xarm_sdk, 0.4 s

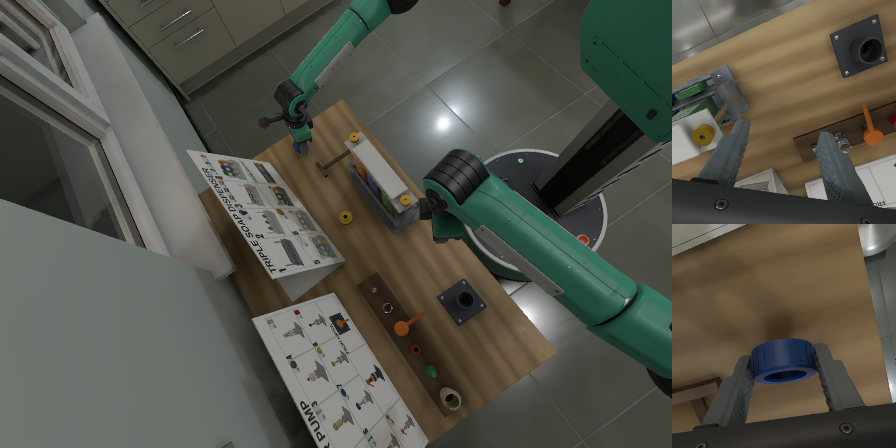R 766 -413 35, 16 1 -99, 3 -100 0, 50. L 582 69 269, 0 0 -100, 42 91 0, 56. Camera 760 226 958, 2 -35 -94, -90 41 -17
right.set_servo_cartesian([765.5, -413.0, 35.2, -179.9, -9.4, 1.6])
right.set_gripper_position(383)
left.set_servo_cartesian([581.9, 68.5, 269.1, 180.0, -0.2, 155.4])
left.set_gripper_position(430)

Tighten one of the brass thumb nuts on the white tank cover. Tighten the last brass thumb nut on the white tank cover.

right.set_servo_cartesian([768.3, -412.8, 29.9, -180.2, -0.1, 1.7])
right.set_gripper_position(374)
left.set_servo_cartesian([581.8, 68.8, 269.0, 180.0, -0.2, 155.4])
